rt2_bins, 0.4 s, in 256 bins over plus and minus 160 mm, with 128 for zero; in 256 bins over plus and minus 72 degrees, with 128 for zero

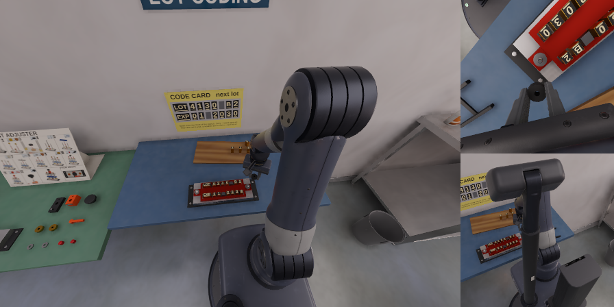R 383 -10 85, -1 0 -100, 44 90 -1, 27. Base. Head -6 50. Camera 17 145 713, 63 -7 -77, -11 -99 0

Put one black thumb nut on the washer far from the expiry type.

0 108 150 123 128 128 154 252 128 128 128 128 128
